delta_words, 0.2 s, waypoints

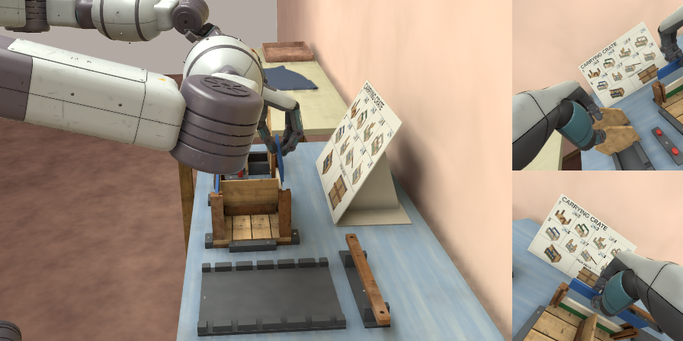R 39 455 1247, 7 100 1, 100 -7 4, 1, tips 22 46 152, 30 68 155, 6 68 154. L -43 415 1524, 6 100 0, -100 6 -4, 22, tips 22 -37 153, 29 -79 155, 5 -79 154. Base. Camera 623, -1 38 92, 100 3 0

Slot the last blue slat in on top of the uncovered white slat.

R down 4 tipleft 1 close 1t501515495i500492497m501495497 L right 0 tipaway 0t500500500i500500500m500501500 B500500500
